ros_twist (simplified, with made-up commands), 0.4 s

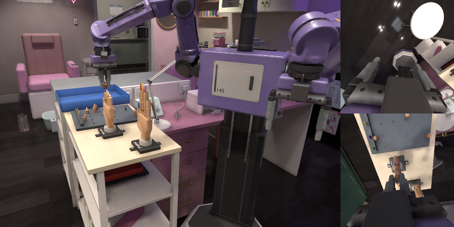R 358 -493 218, 0 0 -100, -86 51 0, 16. L 504 248 244, 0 0 -100, 0 -100 0, 94. Base. Camera 1115 268 475, -81 -47 -35, -51 86 2

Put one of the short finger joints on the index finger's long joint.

right_twist: {linear: {x: 0.001, y: -0.002, z: -0.045}, angular: {x: 0.00, y: 0.00, z: 0.00}}
right_gripper: {position: 0.000}
left_twist: {linear: {x: 0.000, y: 0.000, z: 0.000}, angular: {x: 0.00, y: 0.00, z: 0.00}}
left_gripper: {position: 0.094}
cmd_vel: {linear: {x: 0.000, y: 0.000}, angular: {z: 0.000}}
